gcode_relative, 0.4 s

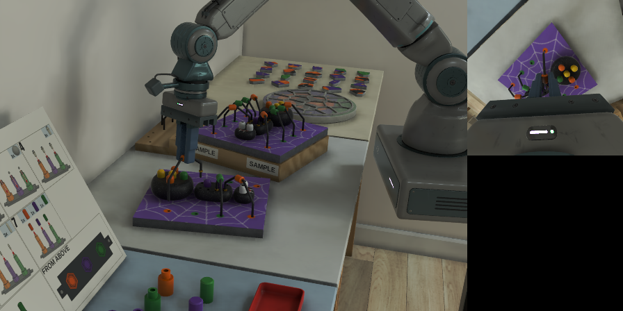R 599 210 928, 4 8 -100, 76 -65 -2, 12. Base. Camera 466 1450 1419, 3 -93 -36, -100 -5 5

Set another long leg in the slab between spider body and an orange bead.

G91 G1 X0.0 Y0.8 Z-10.0 A0.2 B-0.1 C0.1 S0.4
